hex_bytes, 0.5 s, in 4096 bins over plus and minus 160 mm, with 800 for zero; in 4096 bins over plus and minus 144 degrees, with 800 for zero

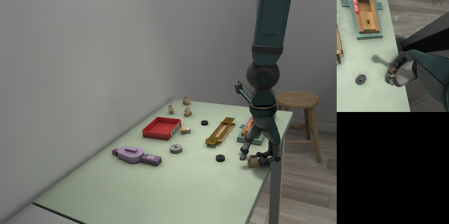R 176 447 694, -57 82 -8, 81 58 10, 26, tips 15 31 125, 23 71 99, 4 73 103. Base. Camera 473, -4 39 92, 100 10 0

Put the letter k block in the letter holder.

801801806800800800EA781C8EC7CD800800800800800800800800800
